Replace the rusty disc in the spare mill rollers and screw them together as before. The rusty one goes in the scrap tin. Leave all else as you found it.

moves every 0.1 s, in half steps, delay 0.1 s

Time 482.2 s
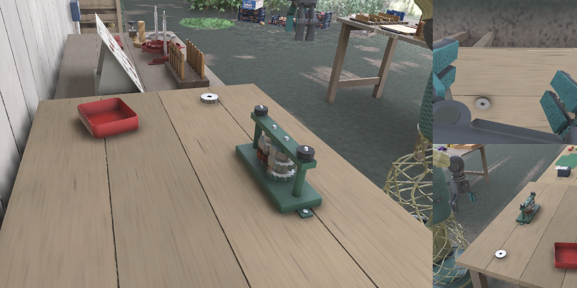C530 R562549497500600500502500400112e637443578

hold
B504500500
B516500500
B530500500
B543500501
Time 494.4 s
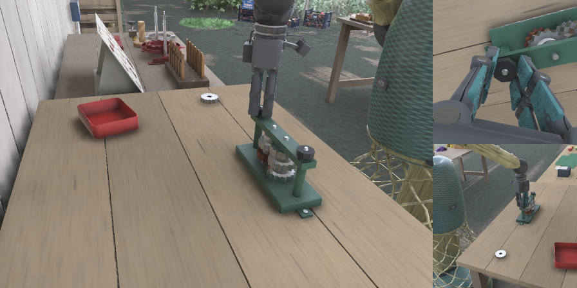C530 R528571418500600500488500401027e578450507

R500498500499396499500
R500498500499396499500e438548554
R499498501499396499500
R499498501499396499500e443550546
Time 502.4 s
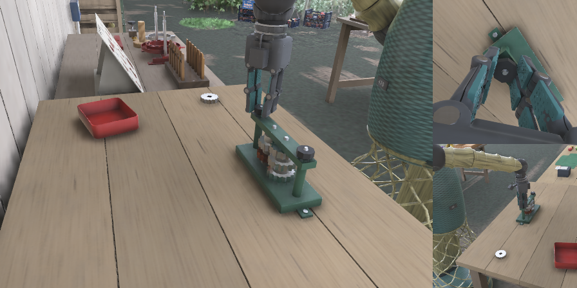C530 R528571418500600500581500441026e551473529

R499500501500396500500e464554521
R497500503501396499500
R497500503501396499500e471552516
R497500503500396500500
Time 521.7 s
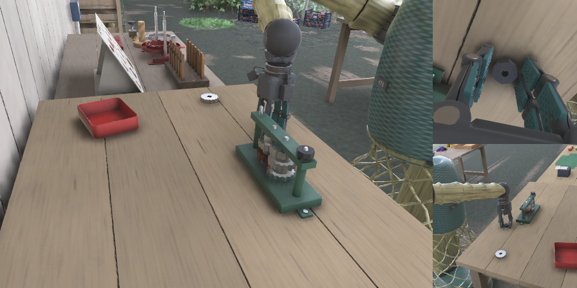C530 R541599445501600500585499552042e538501559

R501454499500536500500e516466504
R500422500501560501500e526444508
R500400500501576501500e537426507
R500390492500584500500e544416497
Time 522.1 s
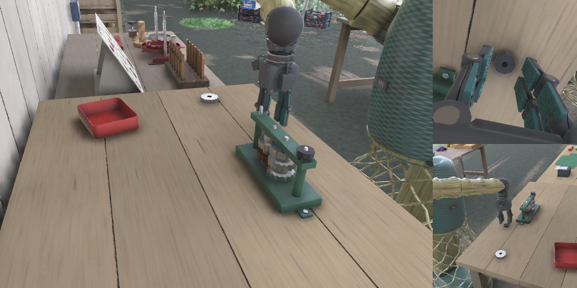C530 R541589445500600500596500529042e541495560

R499392477500588500500e546416483
R502418474500568500500e529446481
R502462486501532499500e498500496
Re476538508
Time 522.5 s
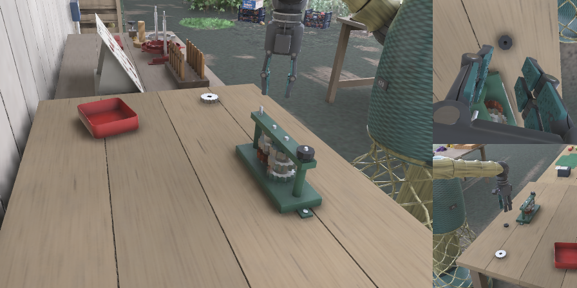C530 R541568441500600500596500471042e549479558

R496504502500500500500e472552512
Re472552512
Re473552511
Re475552509
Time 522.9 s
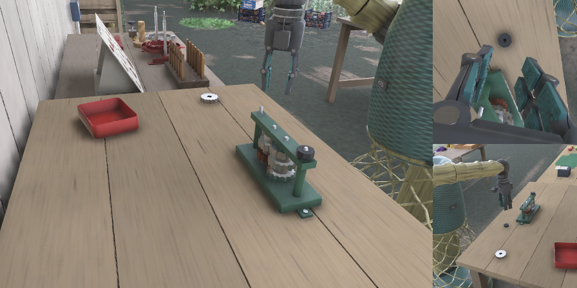C530 R541567441500600500594500467042e544488560

R500496483500514500514e480538492
R501482443500548500500e494494445
R504476405500576500500e507458405
R507484385500586500500e514452386
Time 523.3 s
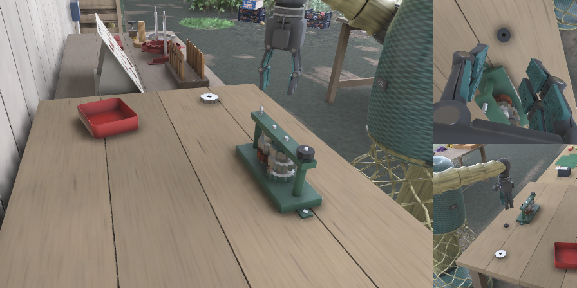C530 R540566439500600500591500459054e540494556

R504494385500588500500e518458382
R501500388500588500500e523464382
R504500385500588500500e529466382
R505500384499588501500e533472383
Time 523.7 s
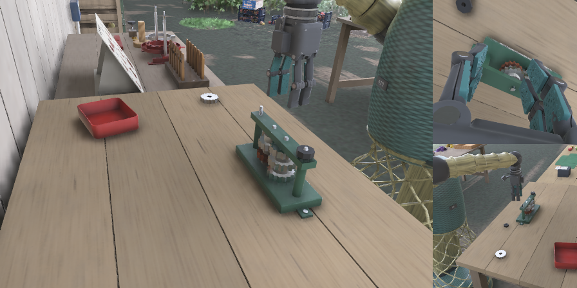C530 R541563412501600501541500409056e544485530

R504500385499588501500e538476384
R502500387499588501500e533494386
R503502395499582501500e531504394
R503508415499566501500e530504416
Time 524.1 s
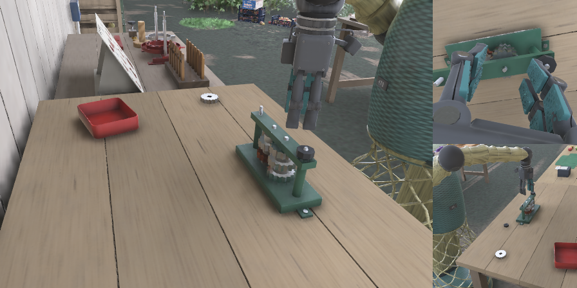C530 R542563390501600501484501401056e551481504

R501508443499548501500e525500441
R501504473499524501500
R498502493
hold
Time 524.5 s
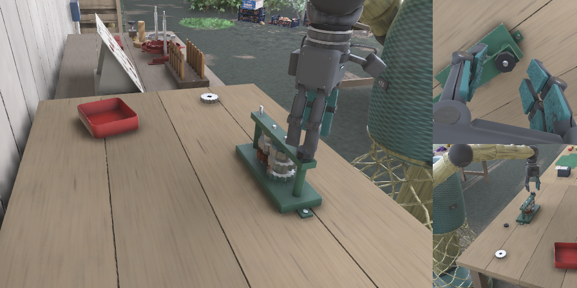C530 R542564374500600501443501418056e556481490

hold
R501516501500484500487
R501530501499472499500
R500534503499480499500
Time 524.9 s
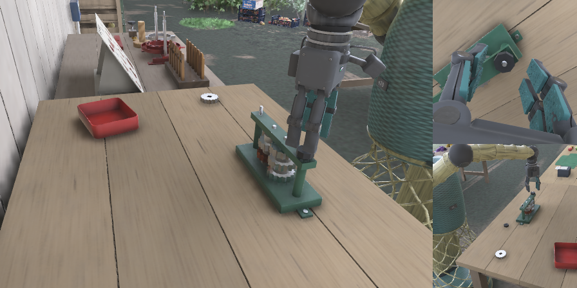C530 R542565374500600501447501415051e556482491

R499526501e489514500
R503514500e494508500
Re497504500
hold
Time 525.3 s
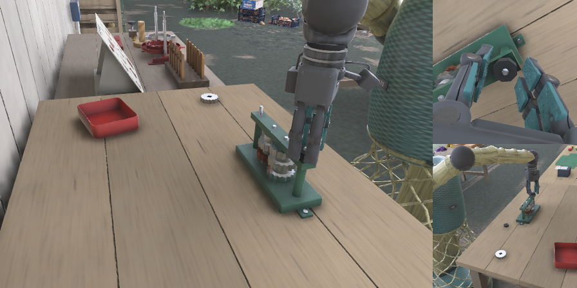C530 R543571374501600500454500411043e553485491

R499498501500500500460
R500500500500500500460
R500500500500500500462
hold
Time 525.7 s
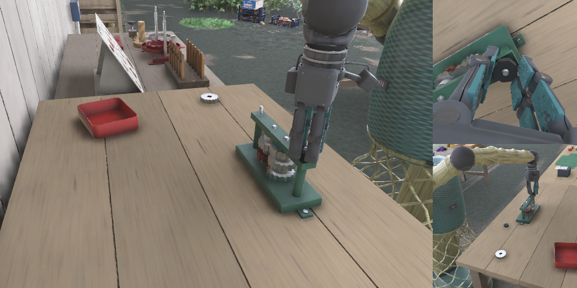C530 R542571374501600500454500411027e553485491

hold
hold
R500500500500454500500e487518505
R500500500499408501500e473538511
R500500500499390501500e469546512
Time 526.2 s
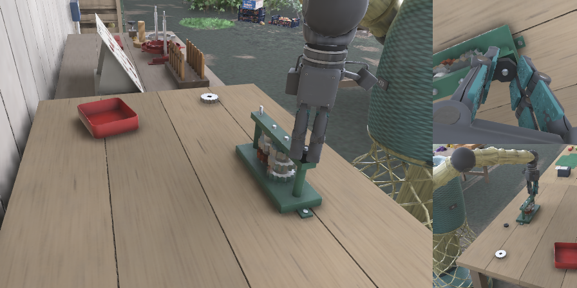C530 R542571374501600500476500403026e552487491

R500500500500390500500e471546511
R500500500500388500500
R499500501499390499500e478540509
R499500501499392499500e476546511
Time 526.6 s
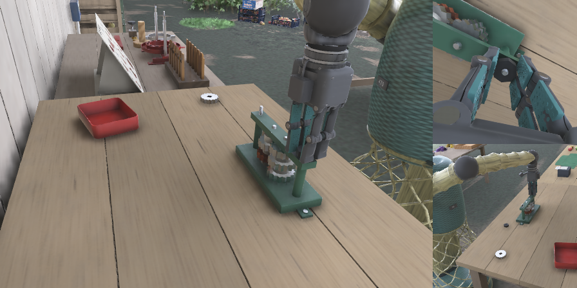C530 R542571374500600500555500417026e547496493

R499500501499394499500e479544508
R499500501499396499500e480540506
R499500501499396499500e483538506
R499500501499396499500e485536505
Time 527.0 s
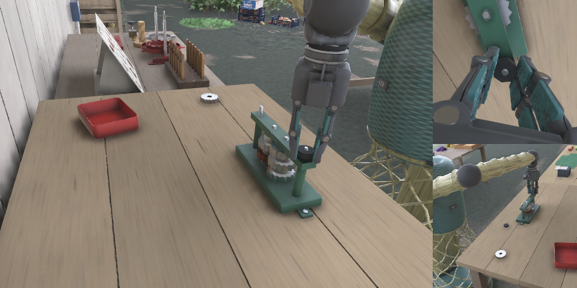C530 R543571374500600501598500480026e543504494

R499500501499396499500e487532505
R499500501499394499500e487534505
R499500501500394500500e489534503
R499500501500396500500
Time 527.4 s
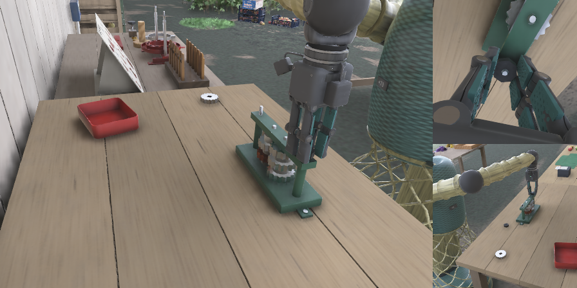C530 R543571374500600500583500556026e540511495

R499500501500396500500e492526503
R497500503500396500500e492528500
R497500503500394500500e492530503
R497500503500394500500
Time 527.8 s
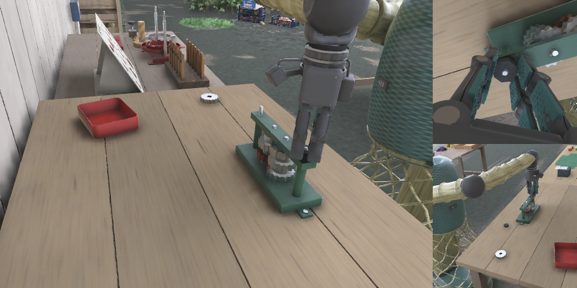C530 R543571374500600500519500598026e538517494

R499502501499396499500e494522500
R499502501499396499500e494524500
R499502501500396500500e494526500
R497502503500408500500
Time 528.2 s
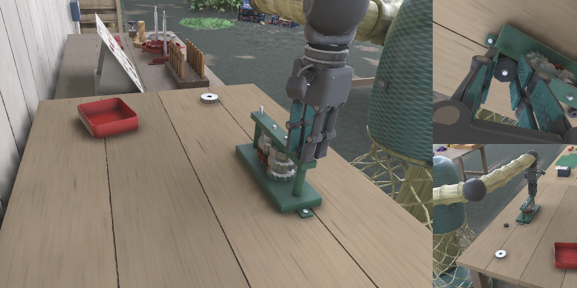C530 R543571374500600500444500583026e537522494

R499502501499446499500
hold
hold
R499502501500502500515
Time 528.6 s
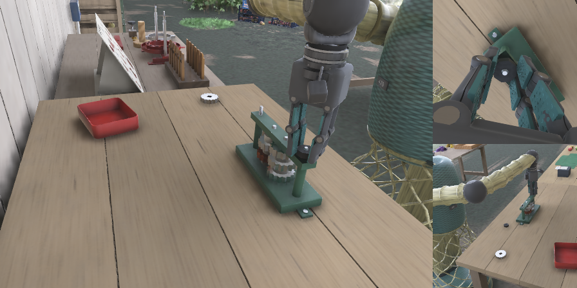C530 R543571374500600500420500560026e537524494

hold
hold
R500500500
hold
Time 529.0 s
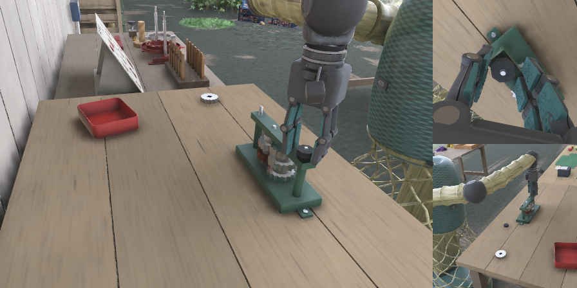C530 R542571374500600500420500560042e537524494

R500500500500530500500e500500500
R500500500500574500500e501492501
R500500500500598500500e503484503
R501498499500604500500e504480501
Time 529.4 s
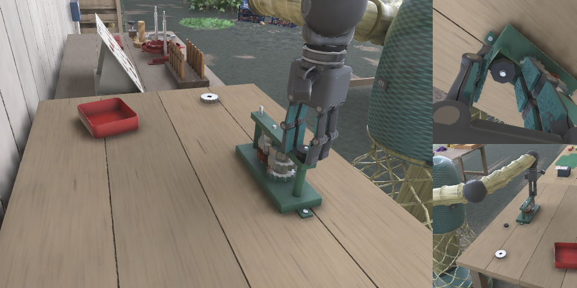C530 R542571374500600500446500584042e537523494

R501498501500604500500e504478501
R501500501500604500500e504478501
R500500500500604500500e504480504
R501498499500606500500
